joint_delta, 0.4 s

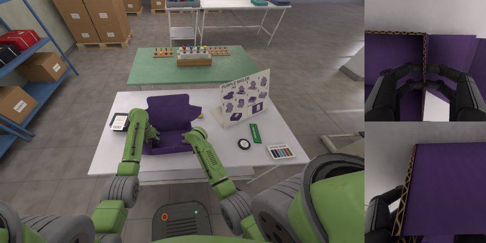R joints -14 -36 69 60 14 -77 -52, 524 -116 22, 50 0 -87, 0 100 0, 24, tips 18 -19 127, 18 21 128, -18 16 127, -18 -17 128. L joints -7 -9 60 49 48 -123 -40, 513 122 40, 2 -9 -100, 0 100 -9, 0, tips 18 8 129, 18 -7 129, -18 -7 130, -18 7 130. Torso joints 708. Base. Head -7 53. Camera 102 -9 766, 60 -7 -80, -12 -99 0

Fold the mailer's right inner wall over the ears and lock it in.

R508514467535509483494482t500502500i500489496m500494498r500507497 L502504489497497510493500t500483487i500526480m500527478r500473478 B500500500
